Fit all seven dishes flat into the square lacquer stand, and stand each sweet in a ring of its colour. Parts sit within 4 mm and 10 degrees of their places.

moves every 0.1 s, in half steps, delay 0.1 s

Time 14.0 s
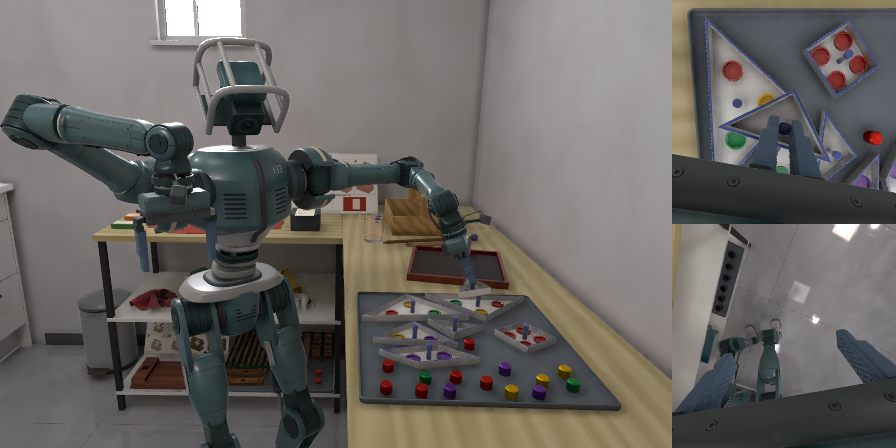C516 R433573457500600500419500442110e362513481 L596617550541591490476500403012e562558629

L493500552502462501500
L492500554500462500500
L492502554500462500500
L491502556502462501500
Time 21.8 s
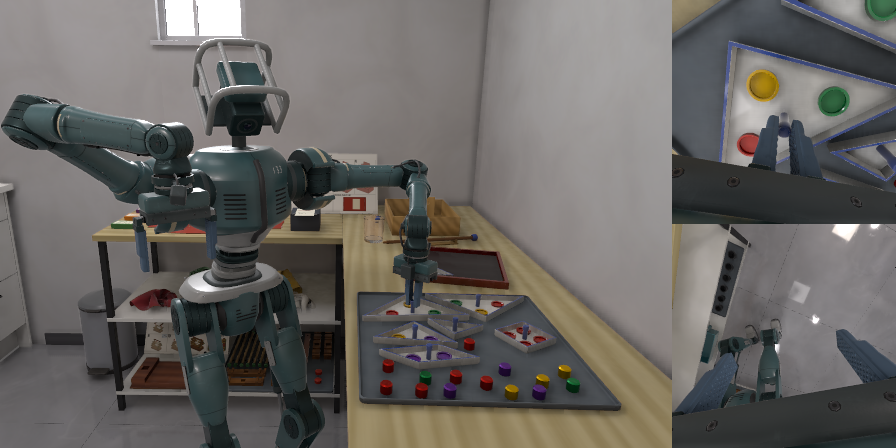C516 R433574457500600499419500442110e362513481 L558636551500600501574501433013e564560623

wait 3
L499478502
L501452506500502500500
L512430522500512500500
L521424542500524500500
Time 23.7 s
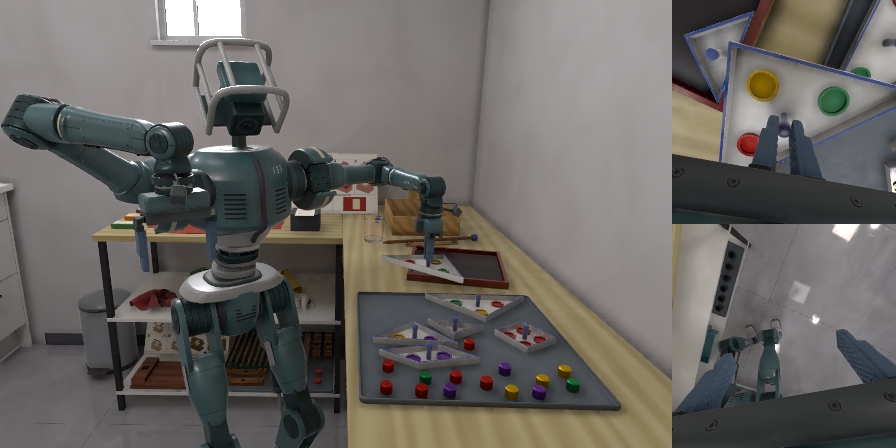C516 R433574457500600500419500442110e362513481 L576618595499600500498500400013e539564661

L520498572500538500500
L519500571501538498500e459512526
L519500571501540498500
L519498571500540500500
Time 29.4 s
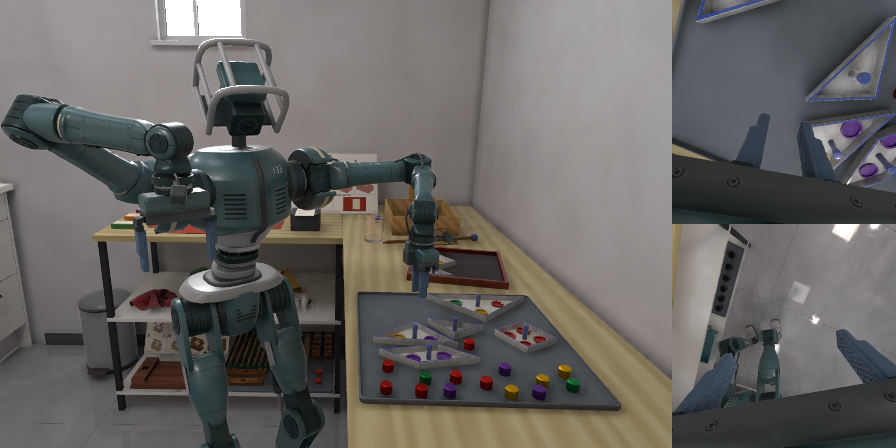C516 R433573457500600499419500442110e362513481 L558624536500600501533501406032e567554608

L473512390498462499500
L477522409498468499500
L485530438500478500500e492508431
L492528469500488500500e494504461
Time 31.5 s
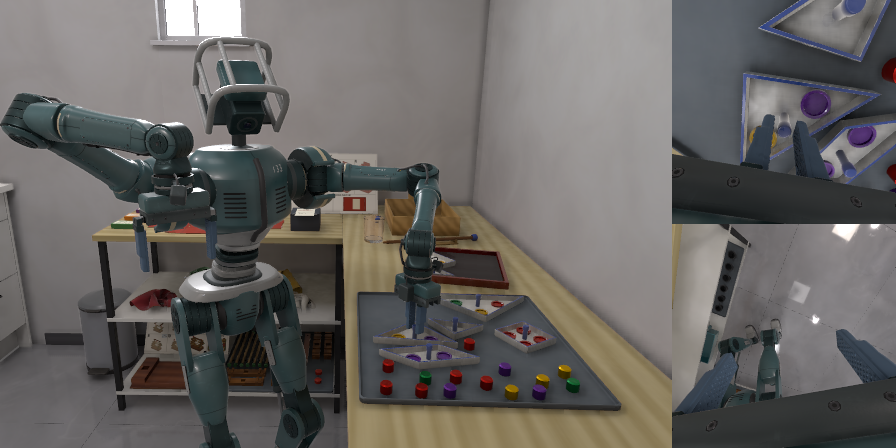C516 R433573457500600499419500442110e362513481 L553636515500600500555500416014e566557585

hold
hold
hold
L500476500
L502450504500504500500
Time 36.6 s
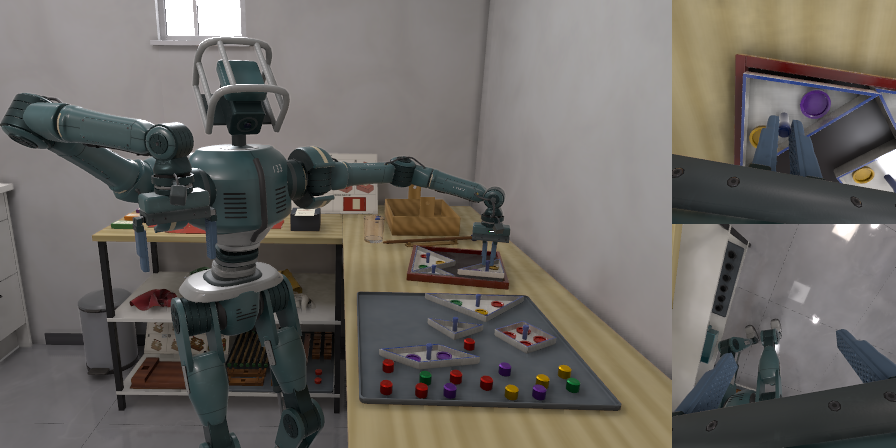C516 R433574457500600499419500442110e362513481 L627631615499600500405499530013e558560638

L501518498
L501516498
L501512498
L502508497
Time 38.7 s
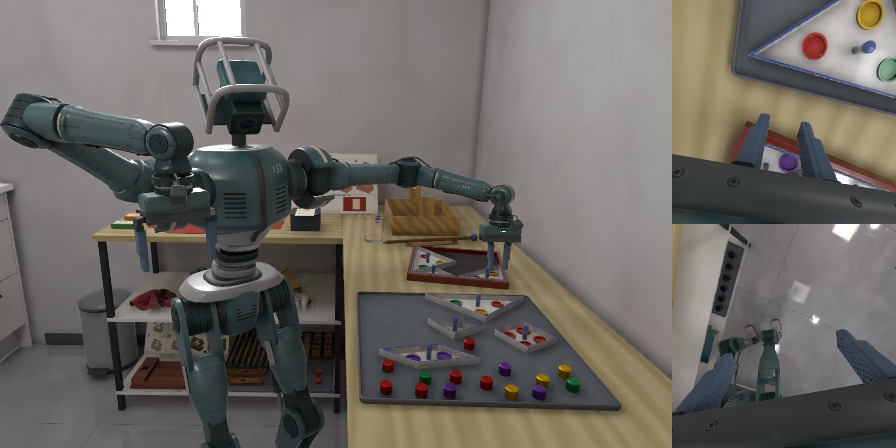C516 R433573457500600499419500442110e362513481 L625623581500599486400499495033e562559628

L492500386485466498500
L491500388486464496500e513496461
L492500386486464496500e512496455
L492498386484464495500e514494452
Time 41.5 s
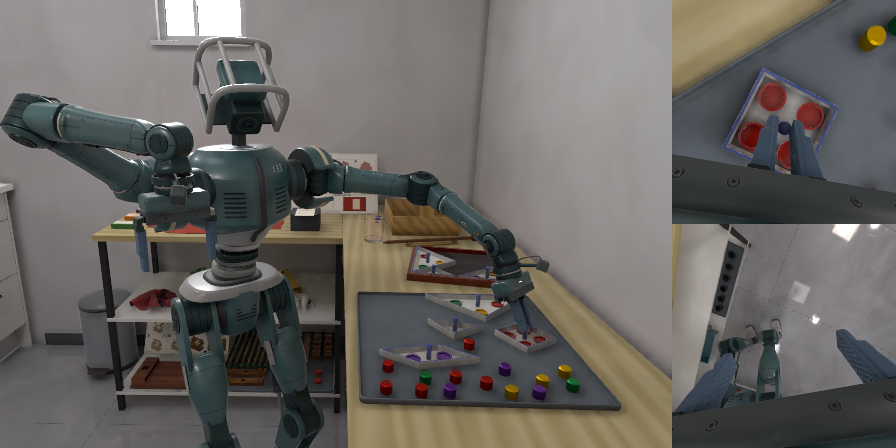C516 R433573457500600499419500442110e362513481 L621635515529591470427500432013e567564593

hold
hold
L499478502
L498452506
L498428525
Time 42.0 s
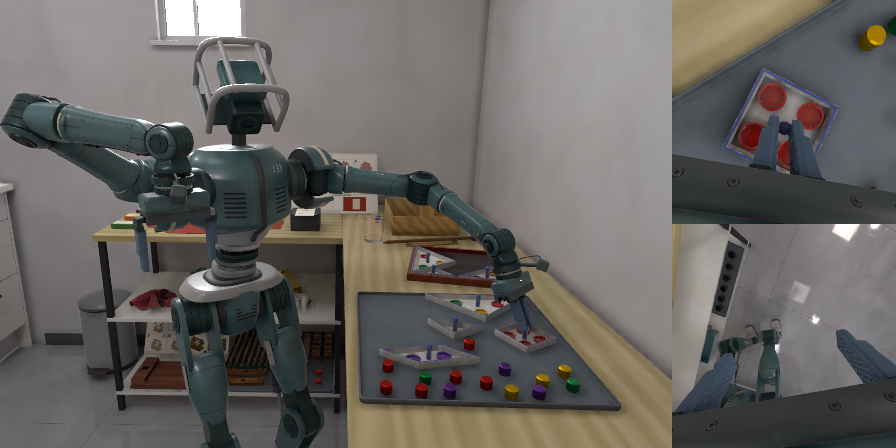C516 R433574457500600500419500442110e362513481 L620631516529591470427500432012e567562595

L494422551500498500500
L489438576
L487460594
L487482606499498502500
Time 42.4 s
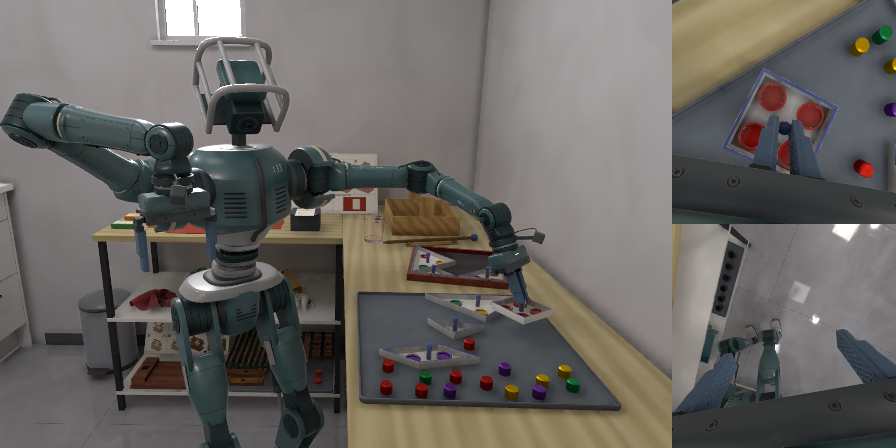C516 R433574457500600500419500442110e362513481 L619618531529591470428501431012e567557612

L485494609
L485498609
L486500607
L486500607502498501500
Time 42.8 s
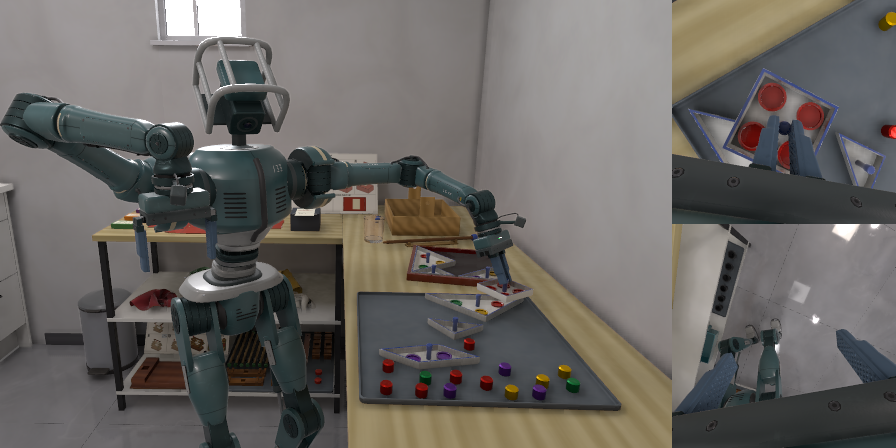C516 R433573457500600500419500442110e362513481 L616617551529591469428500430012e560558634

L486500607
L486500607500498500500
L485502609500498500500e441512574
L486500607e437518569
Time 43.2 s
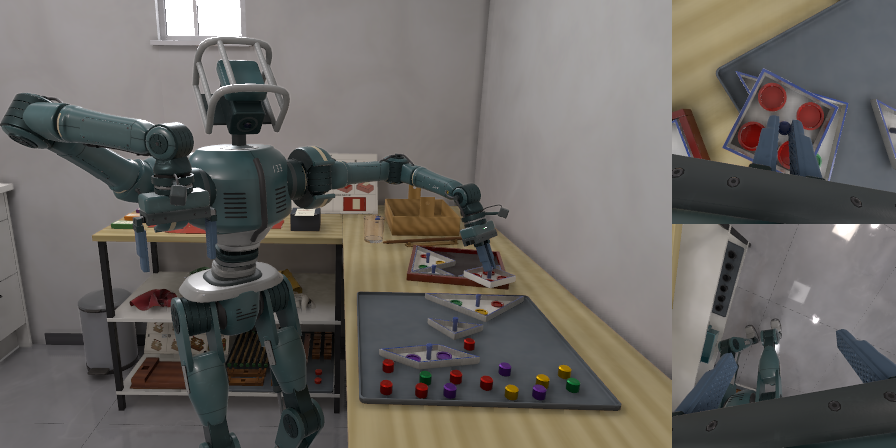C516 R433574457500600500419500442110e362513481 L613617574530591470429500429012e549560651

L486500607500498500500
L486500607
L485502609502498501500
L486502607e436510544
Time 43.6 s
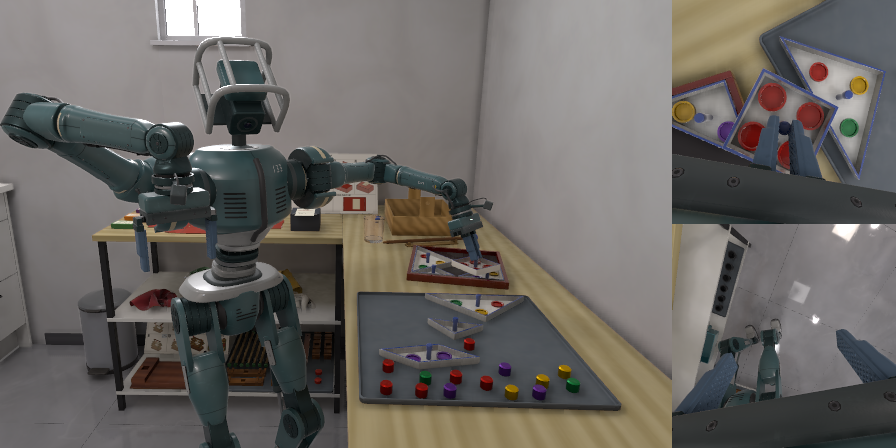C516 R433573457500600499419500442110e362513481 L610617597530591470430500429012e535562664

L486508607500498500500e439518537
L486524603500498500500
L487540591
L492548561
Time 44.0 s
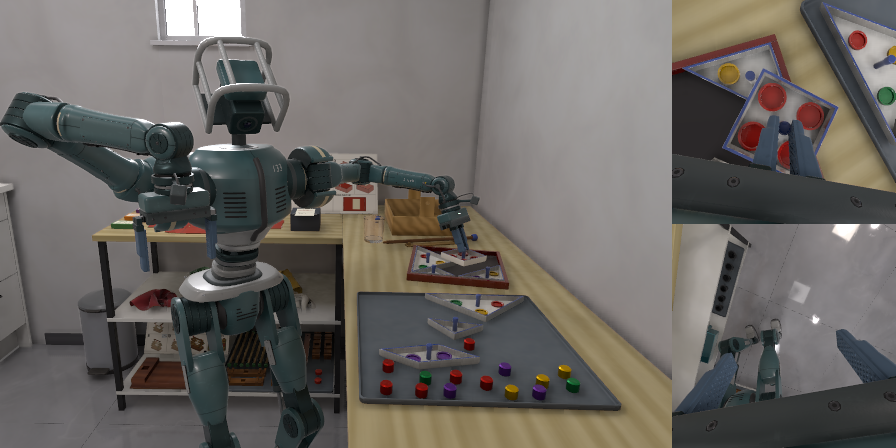C516 R433573457500600499419500442110e362512481 L606622621530591470431499428012e523565671

L497544531
L499526509
L501508503
L500500500
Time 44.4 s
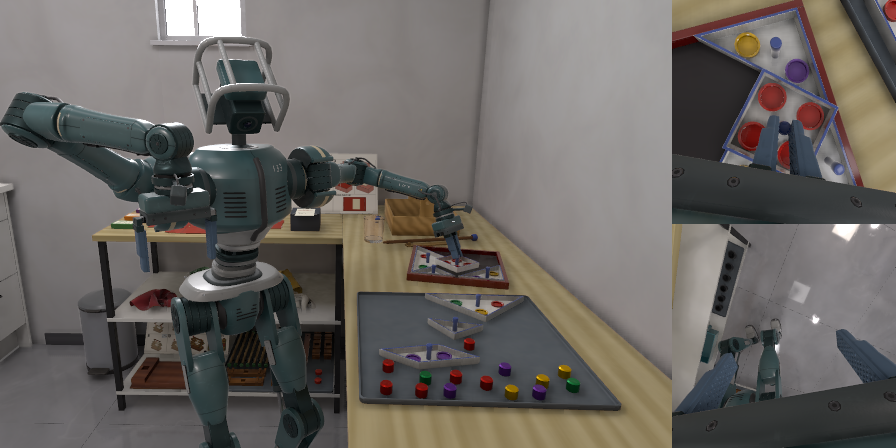C516 R433574457500600500419500442110e362512481 L606628625530591471431500428012e521565671

hold
hold
L500504500e497508501
L503510499500498500500
L502516501
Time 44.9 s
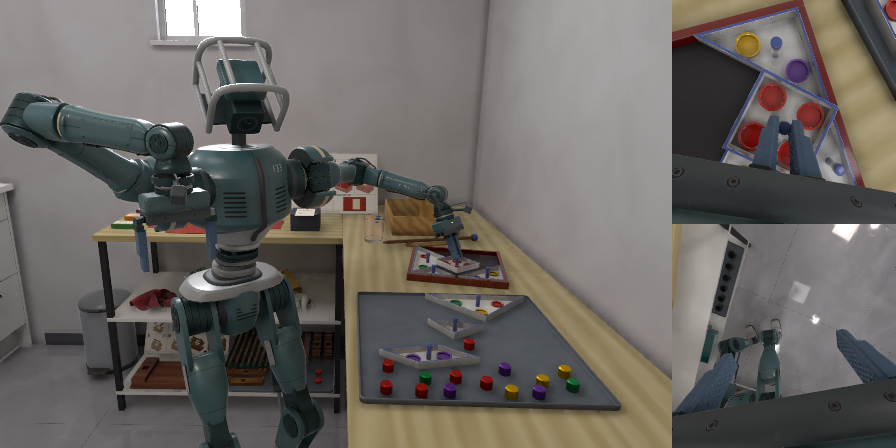C516 R433574457500600500419500442110e362513481 L606629625530591471431499428012e521566671

L500518500
L500520500
L498518499
L498512499
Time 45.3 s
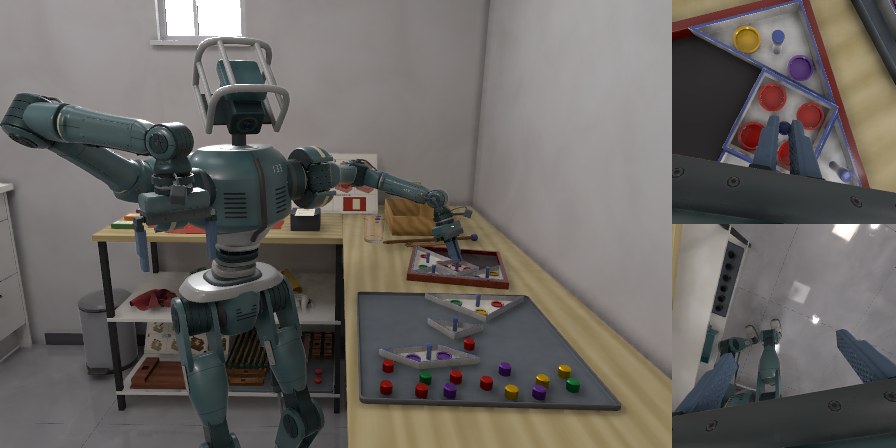C516 R433573457500600499419500442110e362513481 L606633625530591471431499427012e522567671

L498508499
hold
L500502500
hold
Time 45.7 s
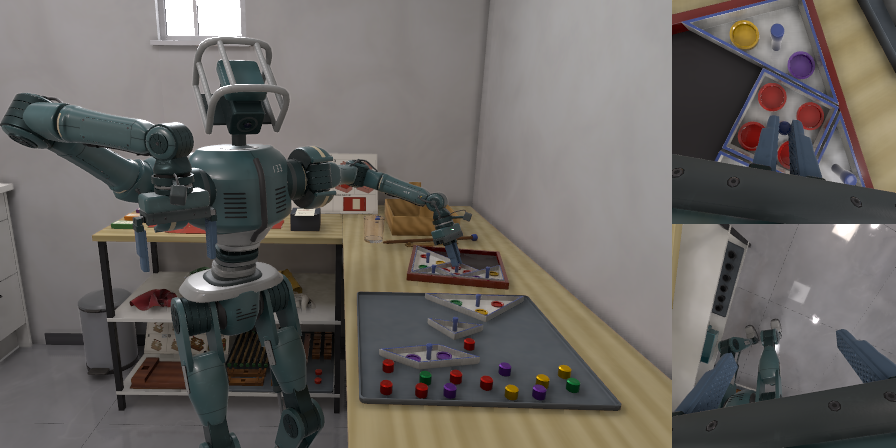C516 R433574457500600499419500442110e362513481 L606635625530591471431500427012e522567671

hold
L499502502500500500511
hold
L500500500
hold
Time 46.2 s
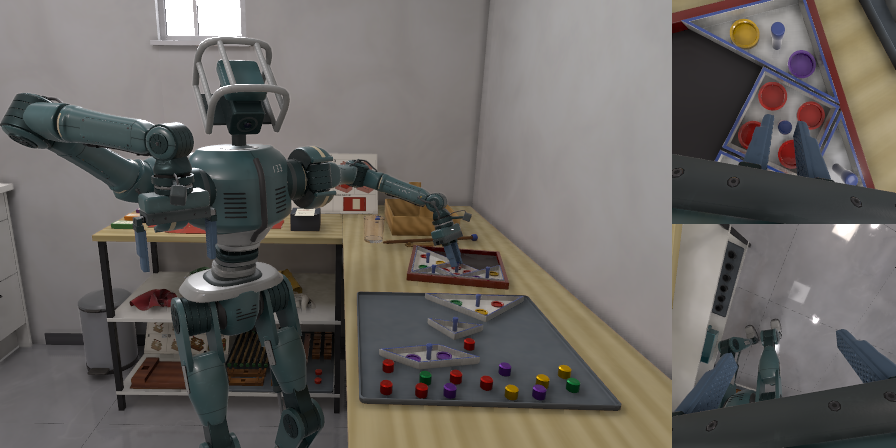C516 R433574457500600499419500442110e362513481 L606635625530591471431500427023e522567671

L499486497
L500464493
L501454469503496502500e509492496
L499458431506492506500e537486483
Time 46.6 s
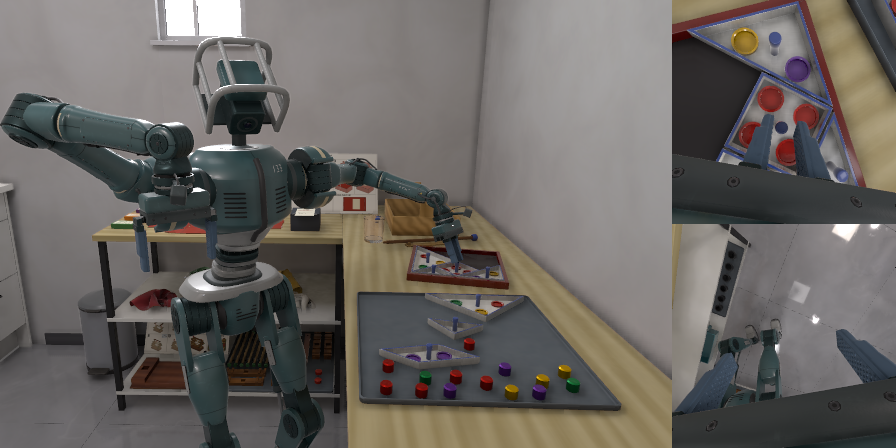C516 R433573457500600499419500442110e362513481 L605629623530591472432500427023e522565671

L500470400508488510500e560484469
L499486390508486510500
L498494387508484510509
L497500389507484512500
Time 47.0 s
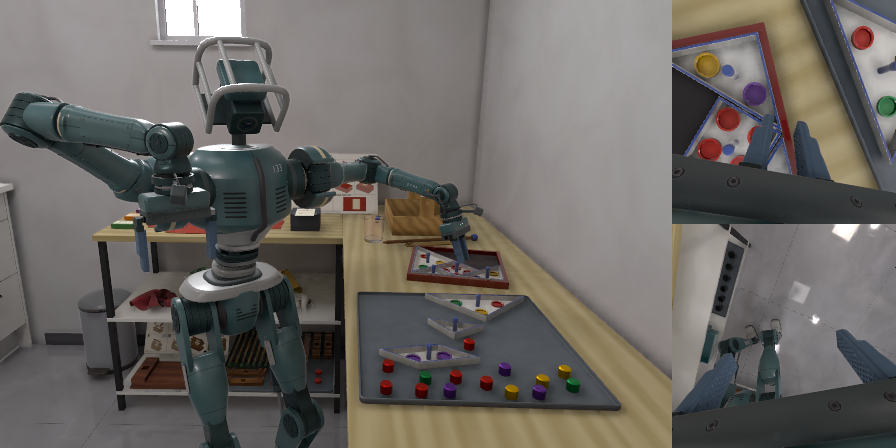C516 R433573457500600499419500442110e362512481 L605625601526595481440500420027e537562662

L498500387507486512500
L498500387507486512500
L499504390507484512500
L499512390507484512500
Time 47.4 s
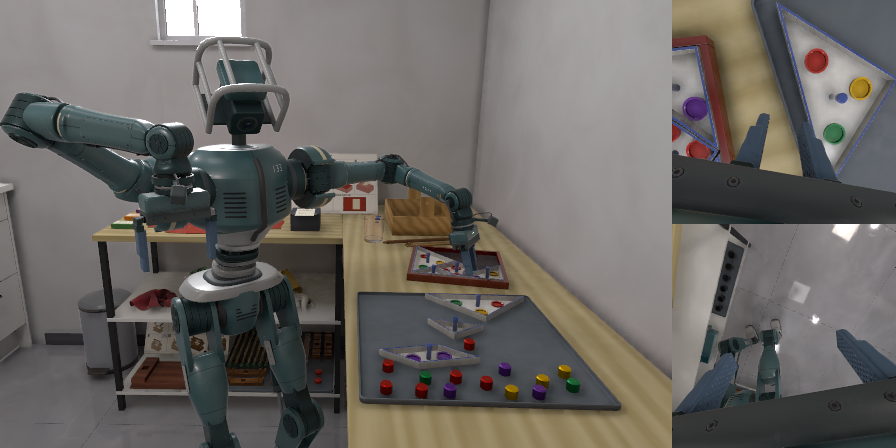C516 R433574457500600499419500442110e362512481 L605625577520597489449500414032e553559645

L498520406505488510500
L499528435503492507500
L499528468
L500514488500498500500
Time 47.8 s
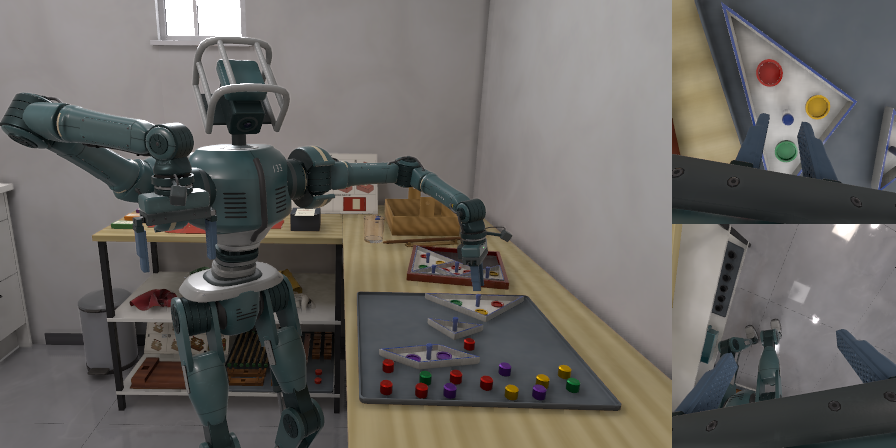C516 R433574457500600499419500442110e362512481 L605630562515599493455501411032e561559630

hold
hold
L500508500
L500516500
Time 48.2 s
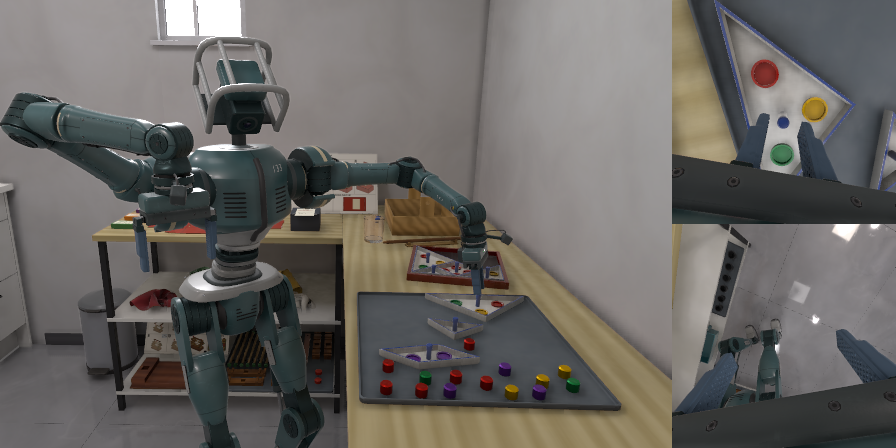C516 R433573457500600499419500442110e362512481 L605631562515599493455501411032e562559630

L502522501
L500522500500500500490
L500518500
L500512500
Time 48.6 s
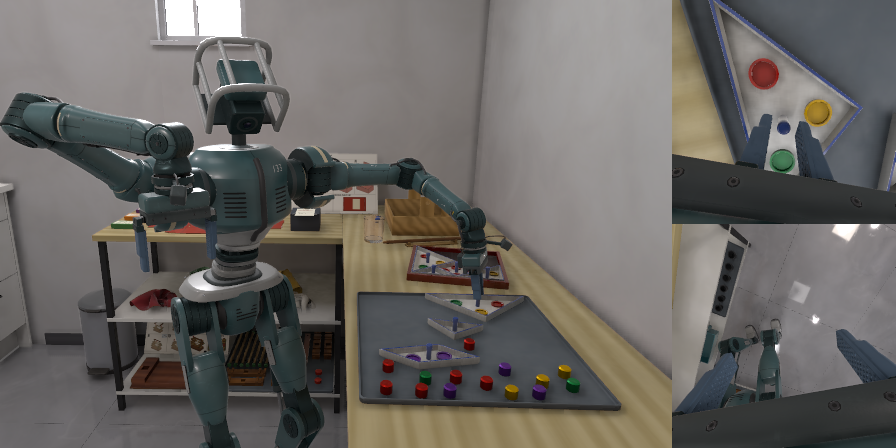C516 R433574457500600499419500442110e362512481 L605635562515599493455501411022e562560629

hold
hold
L500500500500500500477
hold
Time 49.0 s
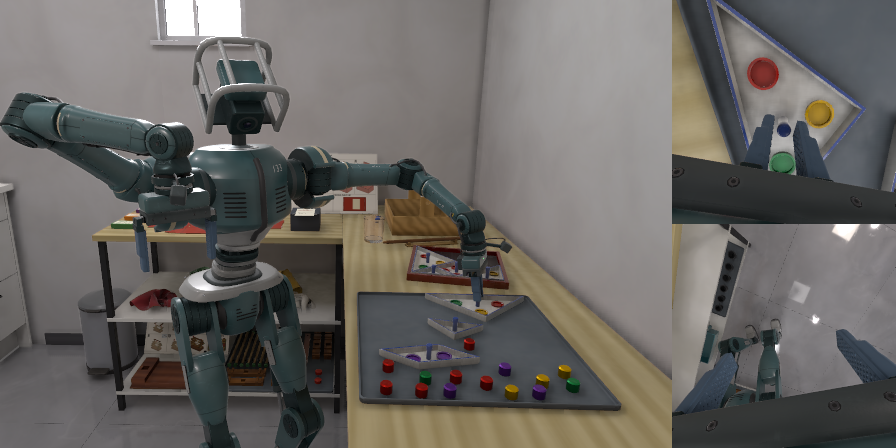C516 R433574457500600499419500442110e362512481 L605636562515599493455501411014e562560629

hold
hold
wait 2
L500476500
L501448506
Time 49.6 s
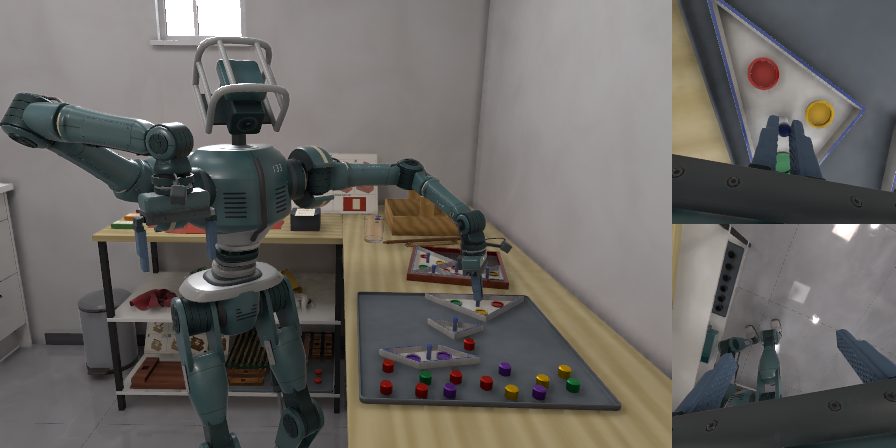C516 R433574457500600500419500442110e362512481 L605634562515599493455501411013e562560629

L503426528
L506420558500502500500
L507438585499504502500
L511464602500506500500
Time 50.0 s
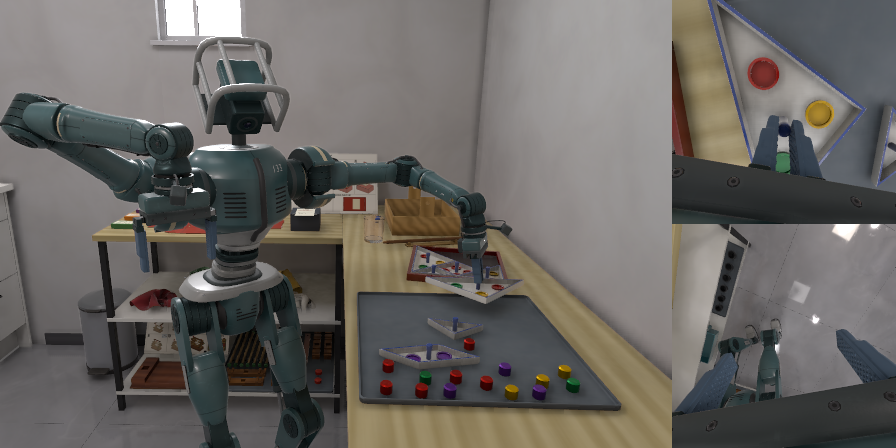C516 R433574457500600500419500442110e362512481 L606619573515599492454500411013e557558640

L513484610500506500500e451510569
L512494612500504500500e449514565
L510500614500504500500e449514558
L512500615500506500500e452516550
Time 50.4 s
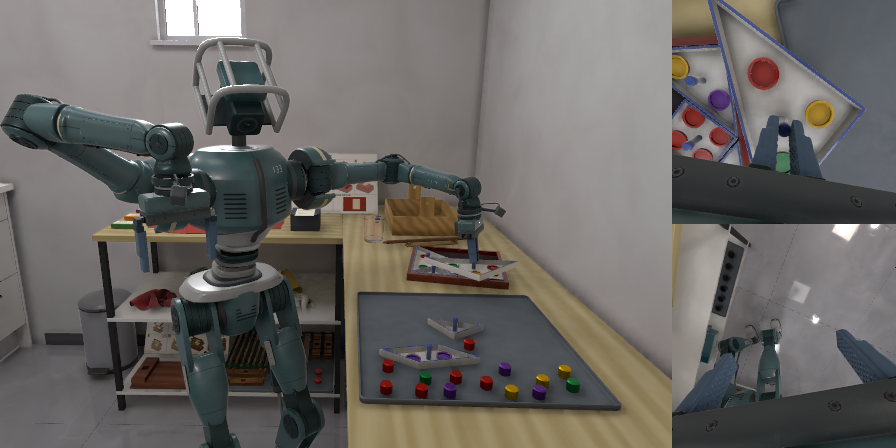C516 R433573457500600499419500442110e362513481 L608618596515599491450500413013e546561654

L512500615500506500500
L510500614
L510498614501504498500
L510498614503506499500
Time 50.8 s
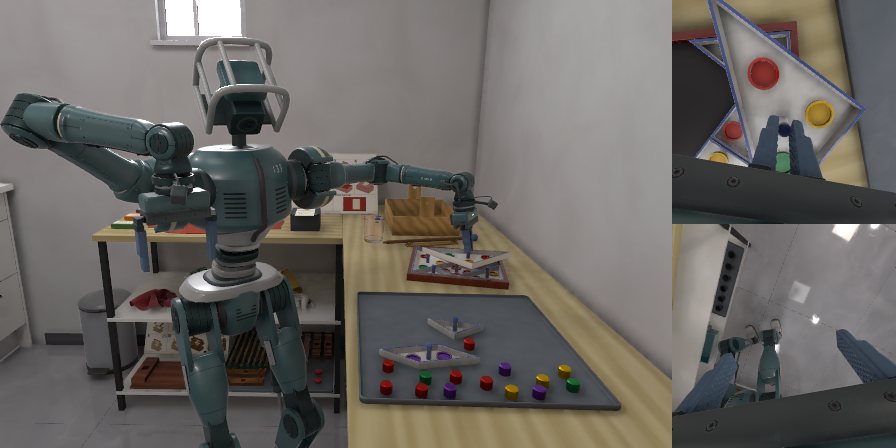C516 R433573457500600499419500442110e362513481 L610618618514599490448499415013e537563662

L512500615502506501500e471508519
L512500615500506500500e476508515
L512502615e484508511
L512506612501504498500e491502506
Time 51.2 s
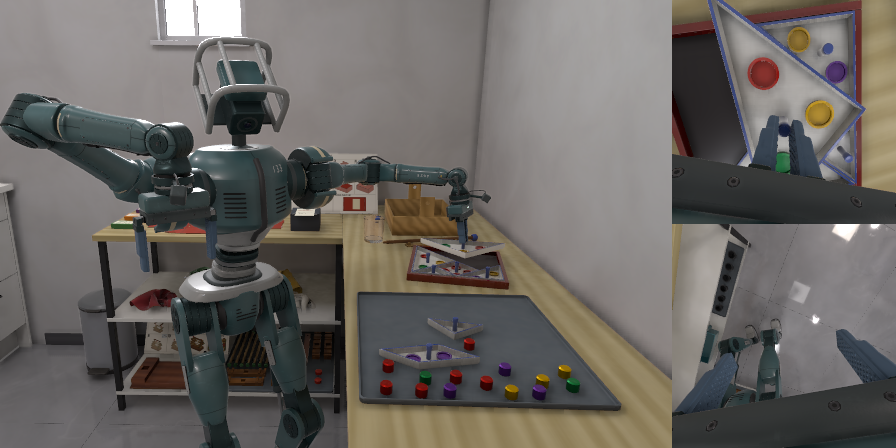C516 R433573457500600499419500442110e362513481 L613618645513598489444499417013e532564666

L509520608503506499500e500506500
L509536598
L507546566500504500500
L505546534
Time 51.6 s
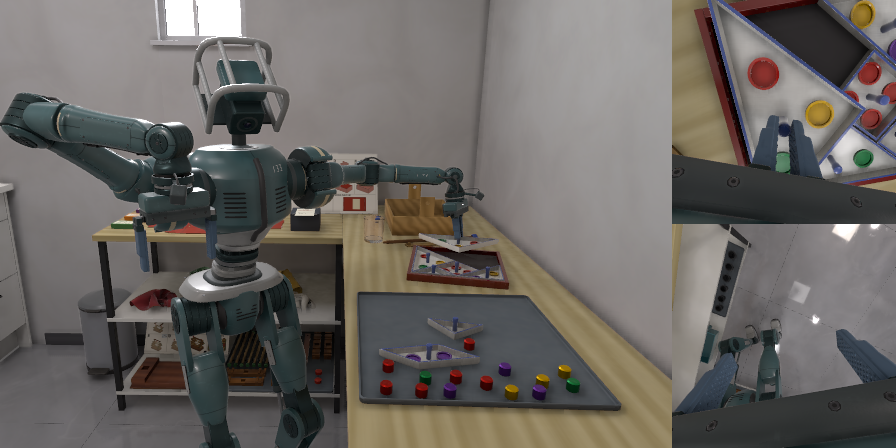C516 R433573457500600499419500442110e362512481 L615624664513598489441499419013e533566665

L501528510
hold
L500500500
hold
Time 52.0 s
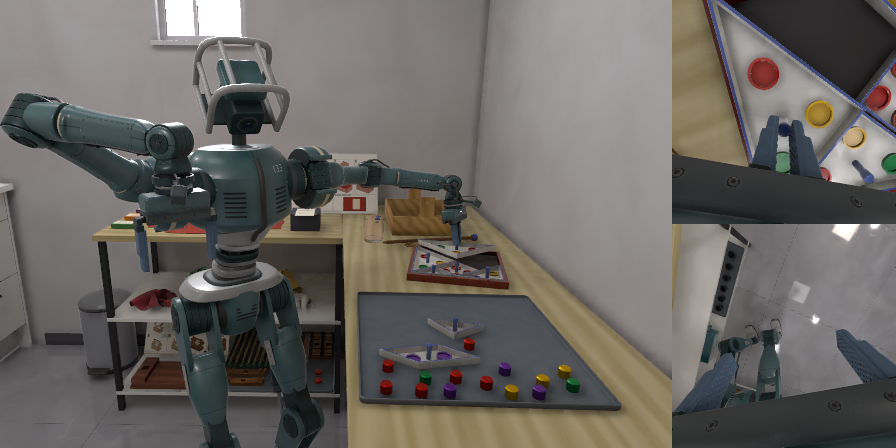C516 R433574457500600499419500442110e362512481 L615629666513598489440499420013e533566664

hold
hold
hold
L499498497
hold
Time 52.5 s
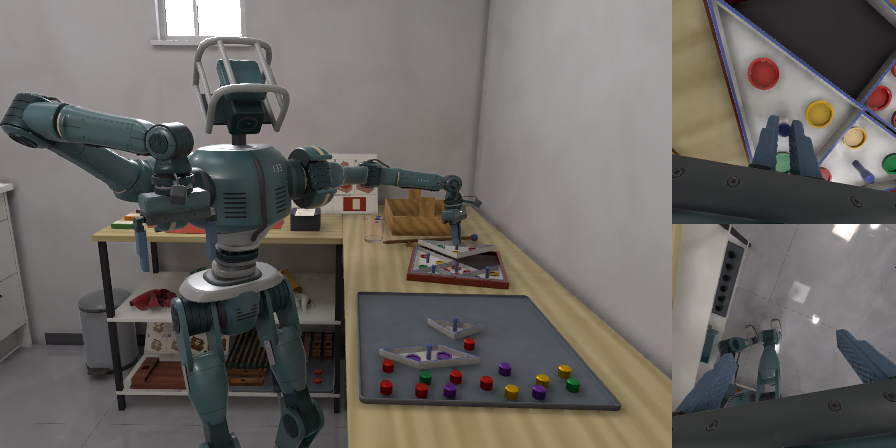C516 R433573457500600499419500442110e362512481 L615629666513598489440499420013e534566664

hold
hold
L499504502
L499510502
L500514500
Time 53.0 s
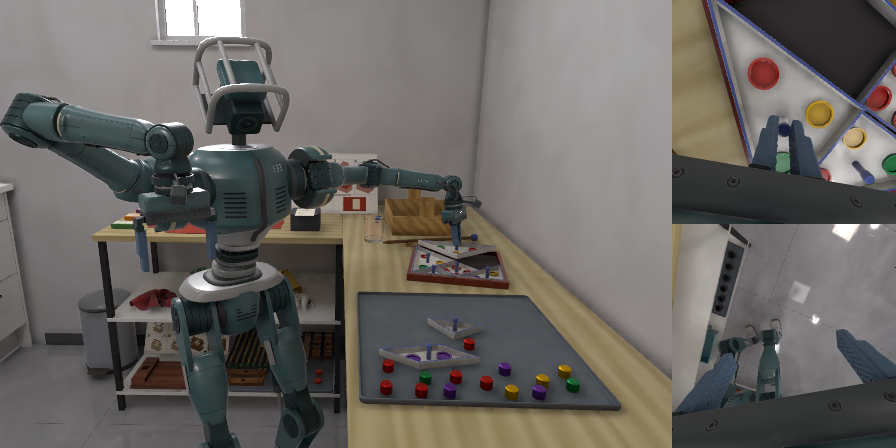C516 R433573457500600499419500442110e362512481 L615630666513598489440499420013e534566664

L498516499
L498516499
L497516501
L499512502
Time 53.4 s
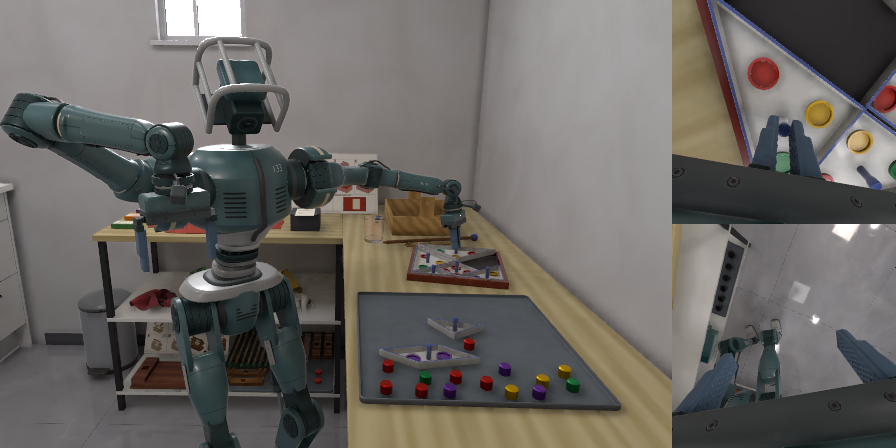C516 R433573457500600499419500442110e362512481 L615634666513598489440499420013e534567664

L500510500
L500504500
hold
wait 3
L499500502
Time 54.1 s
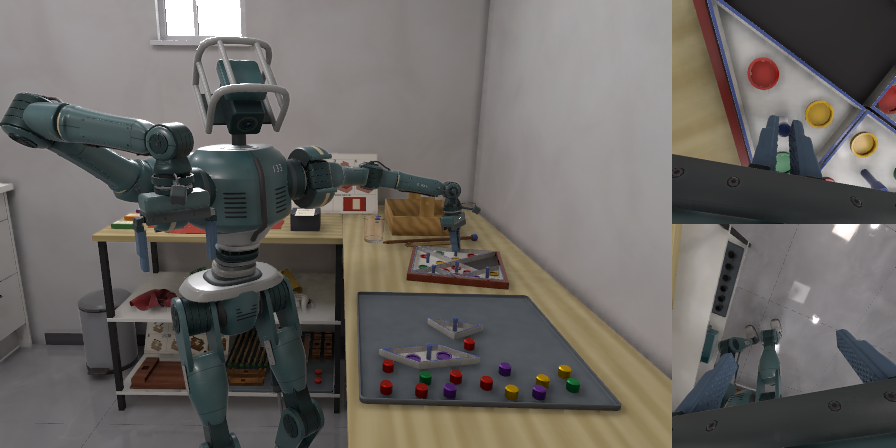C516 R433574457500600499419500442110e362512481 L615635666513598489440499420013e534567664

hold
L499502502
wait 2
L500502500500498500510
hold
L500500500500500500500
